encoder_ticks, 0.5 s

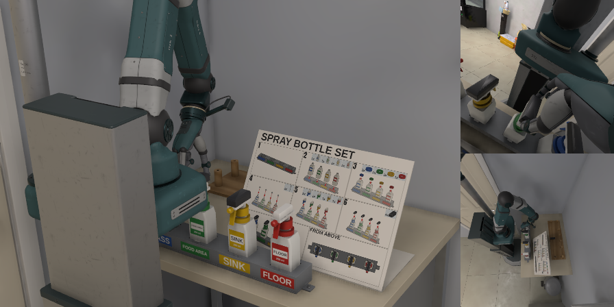R joints -18 20 135 65 -155, 261 38 212, -1 -27 -96, -100 2 1, 38, tips 16 10 125, 16 81 125, 6 45 63. Torso joints 744. Base. Camera -920 -945 889, 74 55 -38, 58 -81 -4
1839,2276,3584,2788,285,38,16,10,125,16,81,125,6,45,63,744,0,0,2048

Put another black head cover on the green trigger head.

1841,2302,3584,2762,283,22,17,29,122,16,63,123,6,44,63,743,0,0,2048
